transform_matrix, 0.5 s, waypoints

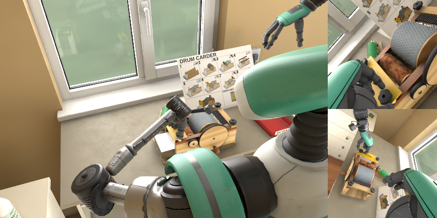R 477 -335 1280, -1 1 -100, 28 96 1, 96, tips 15 -12 123, 21 106 124, 4 106 125, -13 107 122, -28 104 102. L 473 70 995, 0 1 -100, -97 26 0, 17, tips 16 -25 124, 15 -70 125, 6 -45 70, -9 -41 62, -22 -40 57. Base. Camera -216 330 1655, 77 -23 -59, -32 -95 -5
right matrix: -0.960 0.281 -0.006 0.477 0.281 0.960 0.011 -0.335 0.009 0.009 -1.000 1.280; gripper: 0.096; thumb: 0.015 -0.012 0.123; index: 0.021 0.106 0.124; middle: 0.004 0.106 0.125; ring: -0.013 0.107 0.122; little: -0.028 0.104 0.102
left matrix: -0.259 -0.966 0.004 0.473 -0.966 0.259 0.010 0.070 -0.010 -0.001 -1.000 0.995; gripper: 0.017; thumb: 0.016 -0.025 0.124; index: 0.015 -0.070 0.125; middle: 0.006 -0.045 0.070; ring: -0.009 -0.041 0.062; little: -0.022 -0.040 0.057
base: 0.000 0.000 0.000

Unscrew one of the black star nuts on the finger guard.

left matrix: -0.258 -0.966 0.003 0.473 -0.966 0.258 0.010 0.070 -0.010 -0.001 -1.000 0.995; gripper: 0.001; thumb: 0.001 -0.038 0.125; index: 0.030 -0.059 0.125
